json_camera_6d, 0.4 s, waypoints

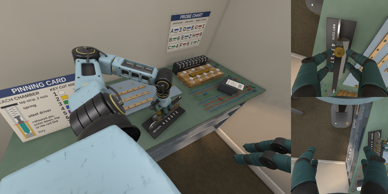R 220 144 155, 0 68 73, -51 -63 59, 112, tips 19 -66 131, 19 66 131, -19 66 131, -19 -66 131. L 86 71 585, 6 63 77, -73 -50 47, 30, tips 19 23 131, 19 -23 131, -19 -23 131, -19 23 131. Base. Head 59 47. Camera 618, 0 -68 -73
{"right": {"position": [0.220, 0.144, 0.155], "rotation": [-0.859, 0.375, -0.349, -0.513, -0.628, 0.586], "gripper": 0.112, "thumb": [0.019, -0.066, 0.131], "index": [0.019, 0.066, 0.131], "middle": [-0.019, 0.066, 0.131], "ring": [-0.019, -0.066, 0.131]}, "left": {"position": [0.086, 0.071, 0.585], "rotation": [-0.681, 0.591, -0.433, -0.730, -0.499, 0.467], "gripper": 0.030, "thumb": [0.019, 0.023, 0.131], "index": [0.019, -0.023, 0.131], "middle": [-0.019, -0.023, 0.131], "ring": [-0.019, 0.023, 0.131]}, "base": [0.000, 0.000, 0.000], "head": [1.033, 0.821]}

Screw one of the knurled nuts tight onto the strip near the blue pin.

{"right": {"position": [0.220, 0.144, 0.155], "rotation": [-0.859, 0.376, -0.348, -0.512, -0.629, 0.585], "gripper": 0.112, "thumb": [0.019, -0.066, 0.131], "index": [0.019, 0.066, 0.131], "middle": [-0.019, 0.066, 0.131], "ring": [-0.019, -0.066, 0.131]}, "left": {"position": [0.086, 0.072, 0.584], "rotation": [-0.682, 0.590, -0.432, -0.729, -0.500, 0.468], "gripper": 0.017, "thumb": [0.019, 0.017, 0.131], "index": [0.019, -0.016, 0.131], "middle": [-0.019, -0.016, 0.131], "ring": [-0.019, 0.019, 0.131]}, "base": [0.000, 0.000, 0.000], "head": [1.026, 0.821]}
